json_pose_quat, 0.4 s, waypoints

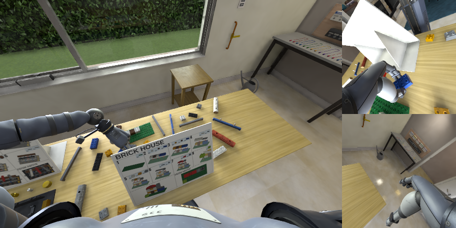R 477 -698 486, 0 0 -100, 69 -72 0, 96, tips 15 -12 123, 21 106 124, 4 106 125, -13 107 122, -28 104 102. L 378 251 83, -1 0 -100, 48 88 0, 25, tips 15 -27 124, 21 -67 125, 5 -67 125, -10 -43 56, -22 -41 51. Base. Head 0 52. Camera 126 0 697, 62 0 -78, 0 -100 0
{"right": {"position": [0.477, -0.698, 0.486], "rotation": [0.002, 0.928, 0.374, -0.001], "gripper": 0.096, "thumb": [0.015, -0.012, 0.123], "index": [0.021, 0.106, 0.124], "middle": [0.004, 0.106, 0.125], "ring": [-0.013, 0.107, 0.122], "little": [-0.028, 0.104, 0.102]}, "left": {"position": [0.378, 0.251, 0.083], "rotation": [0.003, -0.249, -0.969, -0.001], "gripper": 0.025, "thumb": [0.015, -0.027, 0.124], "index": [0.021, -0.067, 0.125], "middle": [0.005, -0.067, 0.125], "ring": [-0.010, -0.043, 0.056], "little": [-0.022, -0.041, 0.051]}, "base": [0.000, 0.000, 0.000], "head": [0.001, 0.900]}

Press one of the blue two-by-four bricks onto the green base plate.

{"left": {"position": [0.418, 0.235, 0.083], "rotation": [0.002, -0.026, -1.000, 0.001], "gripper": 0.011, "thumb": [0.019, -0.069, 0.103], "index": [0.020, -0.042, 0.115], "middle": [0.005, -0.045, 0.115], "little": [-0.021, -0.041, 0.051]}}
